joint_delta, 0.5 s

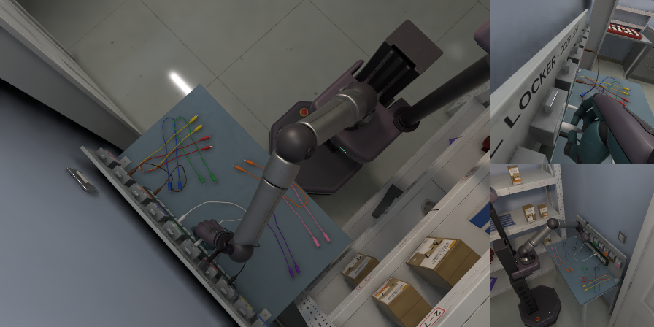R joints 4 55 23 68 115 -63 -35, 727 -18 201, 42 6 -90, -7 -99 -10, 0, tips 16 36 105, 18 57 108, 6 45 63, -10 43 55, -22 42 50. Torso joints 746. Base. Camera 570 37 1497, -10 -11 -99, -74 68 0

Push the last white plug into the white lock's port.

R496516504465503492485500t506527480i507474477m500500500r500500500l500500500
